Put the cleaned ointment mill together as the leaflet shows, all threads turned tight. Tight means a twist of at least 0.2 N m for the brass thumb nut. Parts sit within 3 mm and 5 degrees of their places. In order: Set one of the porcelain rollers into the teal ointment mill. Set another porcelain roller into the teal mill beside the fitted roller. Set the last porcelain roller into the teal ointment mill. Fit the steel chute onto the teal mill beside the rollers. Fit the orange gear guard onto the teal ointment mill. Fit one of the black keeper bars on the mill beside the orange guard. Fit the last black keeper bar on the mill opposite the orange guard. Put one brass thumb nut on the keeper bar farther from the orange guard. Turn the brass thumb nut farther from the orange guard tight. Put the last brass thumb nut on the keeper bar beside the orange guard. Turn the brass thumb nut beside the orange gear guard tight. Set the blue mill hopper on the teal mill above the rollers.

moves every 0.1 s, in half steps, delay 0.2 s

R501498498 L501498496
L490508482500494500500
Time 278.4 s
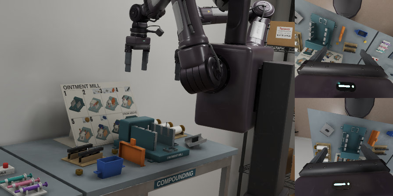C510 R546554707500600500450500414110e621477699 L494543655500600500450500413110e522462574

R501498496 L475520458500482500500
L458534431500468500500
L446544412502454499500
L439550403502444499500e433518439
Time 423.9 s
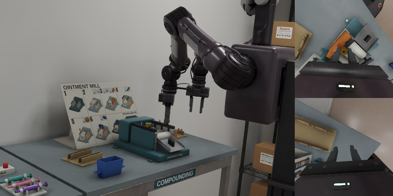C510 R571602768500600500597500475040e642512760 L532603709500600500489500401024e531493642

L499498498
L499500498500496500500
L501502498500460500500e480526502
L503502497500414500500
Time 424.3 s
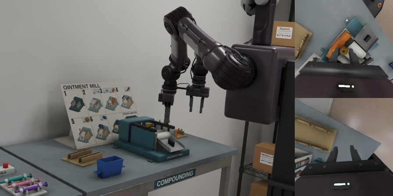C510 R571602768500600500597500475040e642512760 L532603709500600500490500400033e531493642

L501502496500388500500
L501500496500384500500
L501498496500384500500
L501498498501384502500
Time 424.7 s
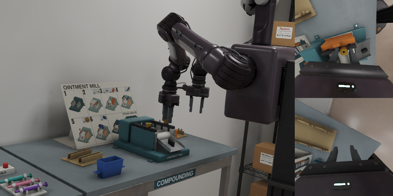C510 R571602768500600500597500475040e642512760 L532603709500600500562500422033e524501640

L501498498501384502500
L501500498500384500500e488530502
L499500496500384500500
L501498496500384500500e492524502
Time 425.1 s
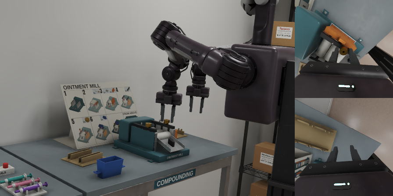C510 R571602768500600500597500475040e642512760 L532603709500600500600500499033e520508640

L503498497502384499500e498508501
L501498498501384502500e503502503
L501498496500384500500e504502505
L501498498500384500500e506498505
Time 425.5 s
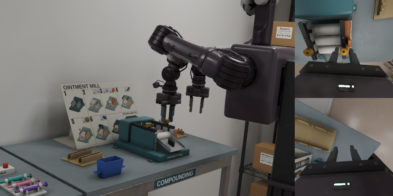C510 R571602768500600500597500475040e642512760 L532603709500600500563500577033e518510639

L501498498500384500500e506498506
L501498498500384500500e501506504
L501500496500384500500e501504504
L501500496500384500500e503502503
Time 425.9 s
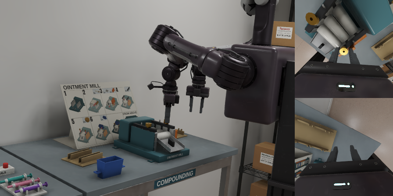C510 R571602768500600500597500475040e642512760 L532603710500600500479500598033e519510640

L501498498500384500500e503502503
L501498498500382500500e504502505
L501498496500382500500e504500505
L501500496500384500500e501506504
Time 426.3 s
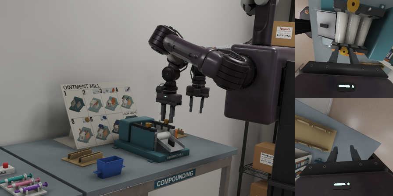C510 R571602768500600500597500476040e642512760 L532603710500600500411500545033e519510640

L501498496500384500500e501504502
L501498496500386500500e499510502
L501498498500424500500
L501500498500472500500
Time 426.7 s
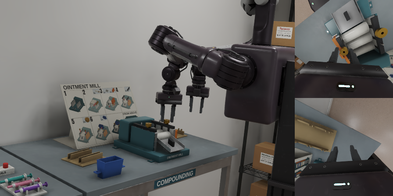C510 R571602768500600500597500475040e642512760 L532603709500600500409500459033e518511639

hold
hold
L501498496502500499485
hold
hold
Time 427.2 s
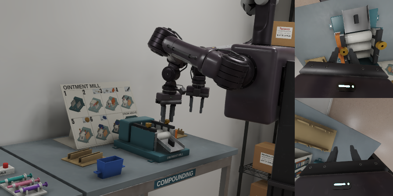C510 R571602768500600500597500475040e642512760 L532603709500600500415500448033e518512639

hold
hold
hold
L501498498500504500500
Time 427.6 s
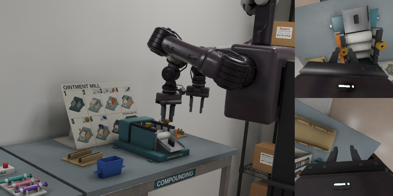C510 R571602768500600500597500475040e642512760 L532603709500600500415500448025e518512639

L501498498500540500493
L501498498501586502500e515478508
L501498498501610502500
L501498498500616500504e523464508
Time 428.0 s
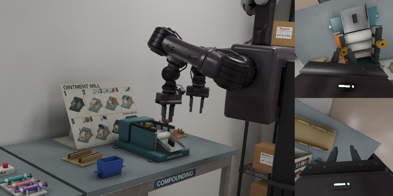C510 R571602768500600500597500475040e642512760 L532603709500600500405500468025e519509639

L501498498500618500500
L501498498500616500500
L501498498500616500500
L501498498500616500500e530468510
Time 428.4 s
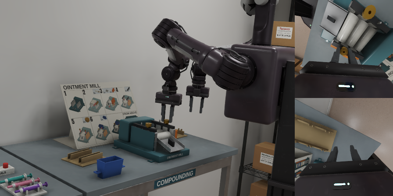C510 R571602768500600500597500475040e642512760 L532603709500600500416500553024e523502640

L503498497500616500500
L503498497501616502500e521484508
L503498497500616500500e508498506
L503498497500616500500e501504504
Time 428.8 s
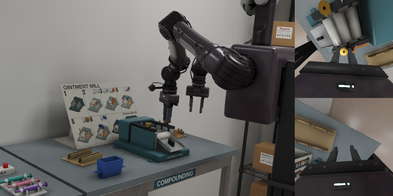C510 R571602768500600500597500475040e642512760 L532603709500600500489500599024e528496641

L503498497500616500500e499506504
L503498497500616500500e501504504
L503498495500616500500e504502505
L503498495500616500500e504502505
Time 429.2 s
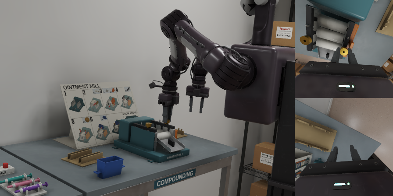C510 R571602768500600500597500475040e642512760 L532603709500600500570500571024e528496641

L503498495500618500500e502504506
L501498496500618500500e502506506
L501498496500616500500e501506504
L501498496500616500500e499506504
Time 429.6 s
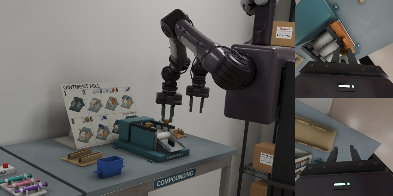C510 R571602768500600500597500475040e642512760 L532603709500600500599500489024e529495641

L501498496500616500500e499506504
L501498496500616500500e504504505
L501498496500616500500e508500506
L501498498500614500500
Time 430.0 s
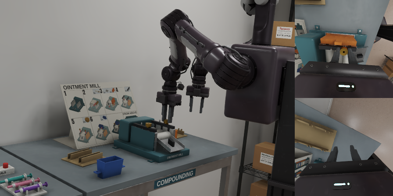C510 R571602768500600500597500475040e642512760 L532604709500600500554500416024e529495641

L501498498500576500500
L501498498500530500500
hold
hold
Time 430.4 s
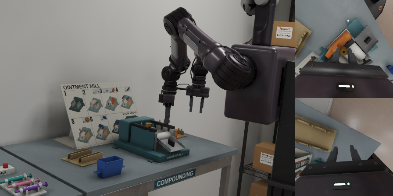C510 R571602768500600500597500475040e642512760 L532604709500600500490500401024e532493642

L501498496500498500510
L501498496500498500509
hold
hold
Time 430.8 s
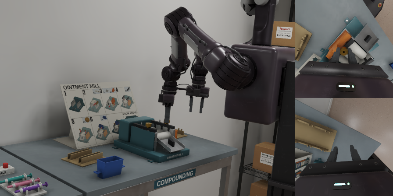C510 R571602768500600500597500475040e642512760 L532604709500600500489500401030e532493642

L501500498500498500500
L501500498500460500500e477528501
L501498498500412500500
L499498496500390500500
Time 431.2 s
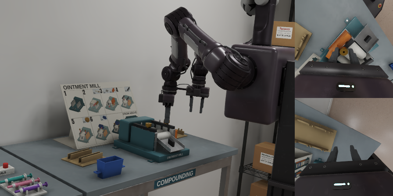C510 R571602768500600500597500475040e642512760 L532604710500600500502500400033e529495642

L499500496501386502500
L501500496501384502500
L503498497500384500500
L501498498502384499500
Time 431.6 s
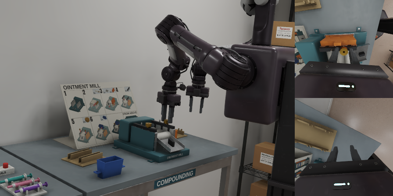C510 R571602768500600500597500475040e642512760 L532604709500600500578500437033e523503640

L501500496502384499500e488528502
L499498496500384500500
L501498498500384500500e493526504
L501500498500384500500e502508508
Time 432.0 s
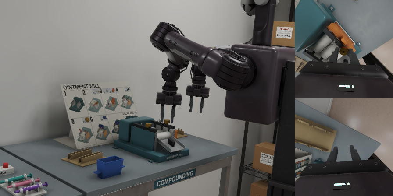C510 R571602768500600500597500475040e642512760 L532604709500600500598500521033e519509639

L501500496500384500500e502506506
L501496498500384500500e501506504
L501498496500382500500e506498506
L501498496500384500500e504502505
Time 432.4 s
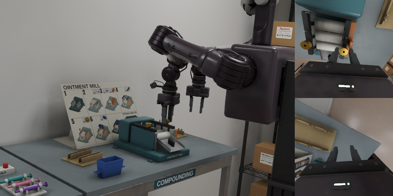C510 R571602768500600500597500475040e642512760 L532604709500600500545500589033e518511639

L501498498500384500500e504504505
L501500498500384500500e506498505
L501498496500384500500e504500505
L501498496500384500500e501504504
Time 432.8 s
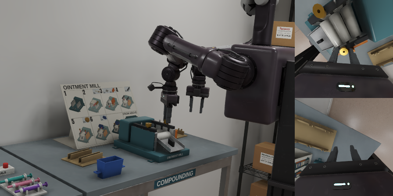C510 R571602768500600500597500475040e642512760 L532604709500600500458500591033e519510640

L501500496500384500500e504502505
L501498498500384500500e504504505
L501498498500382500500e502508506
L501498496500382500500e504500505
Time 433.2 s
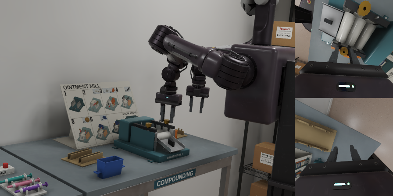C510 R571602768500600500597500475040e642512760 L532604709500600500403500525033e519510640

L501498496500388500500e501504504
L501498498500424500500
L501500498500470500500
L501500496
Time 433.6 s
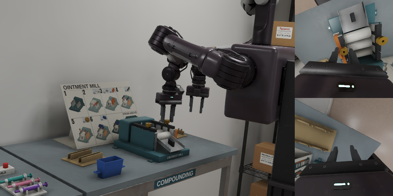C510 R571602768500600500597500475040e642512760 L532603709500600500413500450033e518511640

hold
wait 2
L501498498502500499485
hold
L501500496500500500500
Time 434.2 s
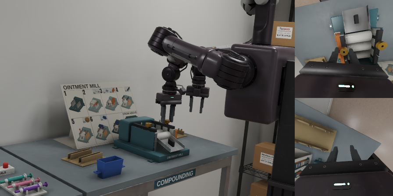C510 R571602768500600500597500475040e642512760 L532604709500600500415500448033e518512639

hold
hold
hold
L501500498500518500492
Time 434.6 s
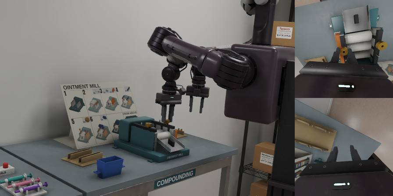C510 R571602768500600500597500475040e642512760 L532603709500600500415500448025e518512639

L501500498500564500500
L501500498500602500500e519472509
L501500498500616500500
L501500498501616502500
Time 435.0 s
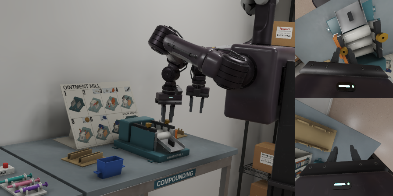C510 R571602768500600500597500475040e642512760 L532604709500600500401500489025e520508640

L501500498501616502500e523470508
L501500498500616500500
L501500498500616500500
L501500498500616500500e530470510
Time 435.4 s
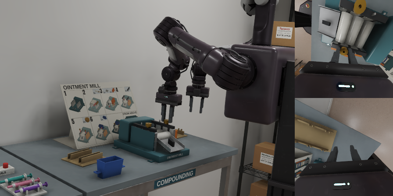C510 R571602768500600500597500475040e642512760 L532604709500600500429500571025e524501641

L501500498500618500500
L501500498500618500500e514490506
L501500498501616502500e501504504
L501500498500616500500e499506504
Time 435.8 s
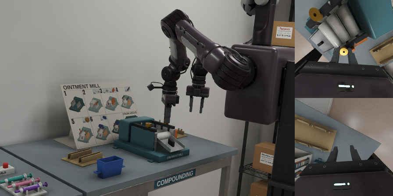C510 R571602768500600500597500475040e642512760 L532604709500600500512500599025e529495642

L501500498500616500500e501504504
L501500498500616500500e501504504
L501500498500616500500e499506502
L501500498500616500500e499506502
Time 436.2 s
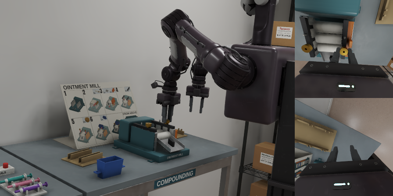C510 R571602768500600500597500475040e642512760 L532604709500600500585500553025e529495642

L501500498500616500500e501504504
L501500496500616500500e501502504
L501500496500616500500e497508503
L501500496500616500500e497508503
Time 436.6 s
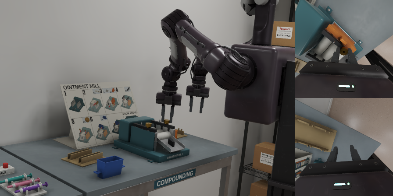C510 R571602768500600500597500475040e642512760 L532604709500600500595500467025e529495642

L501500498500616500500e501504504
L501500498500616500500e503504503
L501500498500616500500e501504504
L501500498500598500500
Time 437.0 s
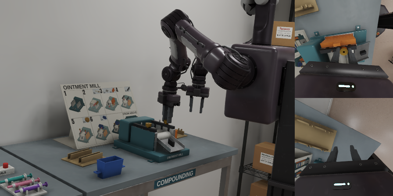C510 R571602768500600500597500475040e642512760 L532604709499600500534500406025e529495642

L501500498500552500500
L501500498500516500500
hold
hold
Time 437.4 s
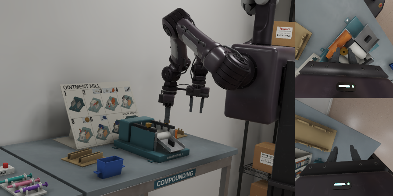C510 R571602768500600500597500475040e642512760 L532604709500600500489500401025e530494642

L501498496500500500510
L501498496500500500508
hold
hold
L501498498500480500500
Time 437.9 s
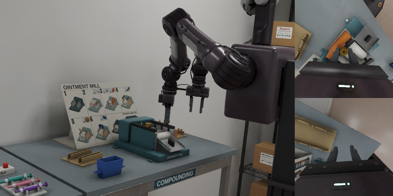C510 R571602768500600500597500475040e642512760 L532604709500600500489500401035e530494642

L501500498500434500500
L501500498500398500500
L499498496500386500500
L499498496502384499500
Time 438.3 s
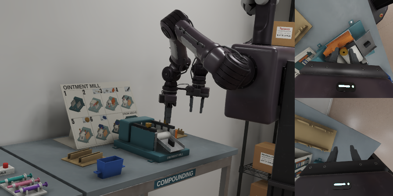C510 R571602768500600500597500475040e642512760 L532604709500600500533500406033e527498641

L501500496502384499500
L501500498500384500500
L501498498500384500500
L501498498500384500500
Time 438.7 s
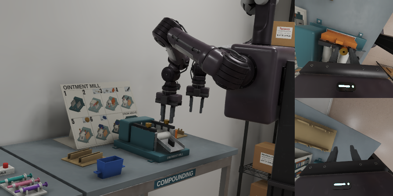C510 R571602768500600500597500475040e642512760 L532604709500600500594500466033e521505640

L501498496500384500500e493526504
L501500496500384500500e499512502
L501500498500384500500e504504505
L503498497500384500500e506498506
